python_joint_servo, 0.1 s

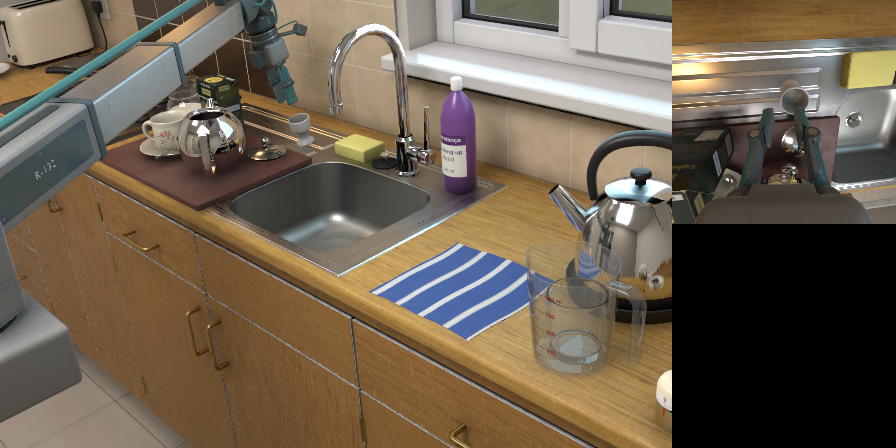R joints -29 94 250 250 -10 -87 29, 934 437 1016, 18 -10 -98, -1 -100 9, 26. Torso joints 688. Camera -141 -1079 1615, 55 71 -45, 75 -65 -10
arm.servo_j([-0.499, 1.634, 0.250, 0.250, -0.171, -1.518, 0.500])
arm.gripper.move(0.026)
torso.move(0.688)

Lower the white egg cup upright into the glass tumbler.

arm.servo_j([-0.500, 1.632, 0.252, 0.252, -0.170, -1.514, 0.501])
